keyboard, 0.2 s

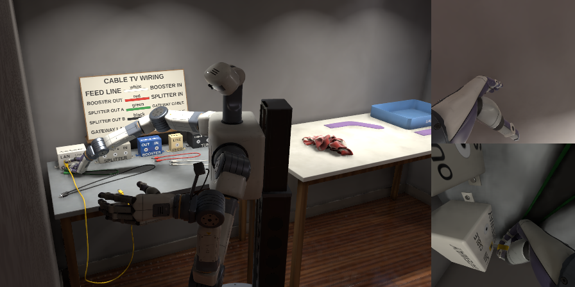R -730 808 1832, -97 3 22, 2 100 -5, 0, tips 13 37 125, 16 60 126, 7 45 67, -10 42 59, -22 41 53. L -228 464 885, -79 -1 61, 61 9 79, 96, tips 15 12 123, 21 -106 124, 4 -106 125, -13 -107 122, -28 -104 102. Base. Camera 849, 0 36 93, 100 0 0

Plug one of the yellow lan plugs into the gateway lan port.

R> e1 l1 x1
